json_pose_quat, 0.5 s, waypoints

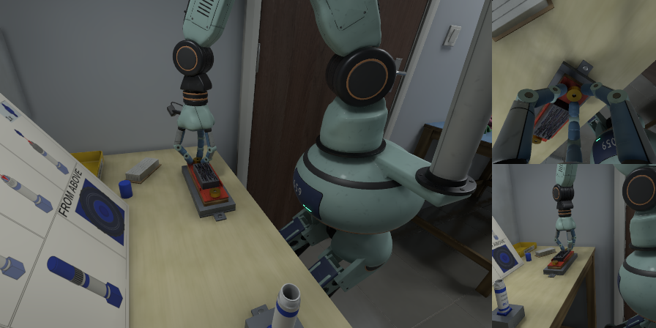R 311 -123 51, 0 1 -100, -98 -21 0, 26, tips 0 -21 146, 18 11 147, -18 11 146. Base. Camera 360 469 337, -27 -85 -45, -96 27 7
{"arm": {"position": [0.311, -0.123, 0.051], "rotation": [0.002, -0.776, 0.630, 0.004], "gripper": 0.026, "thumb": [0.000, -0.021, 0.146], "index": [0.018, 0.011, 0.147], "middle": [-0.018, 0.011, 0.146]}, "base": [0.000, 0.000, 0.000]}

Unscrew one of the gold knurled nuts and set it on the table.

{"arm": {"position": [0.310, -0.123, 0.051], "rotation": [0.002, -0.780, 0.625, 0.003], "gripper": 0.007, "thumb": [0.000, -0.017, 0.146], "index": [0.014, 0.008, 0.147], "middle": [-0.015, 0.009, 0.146]}}
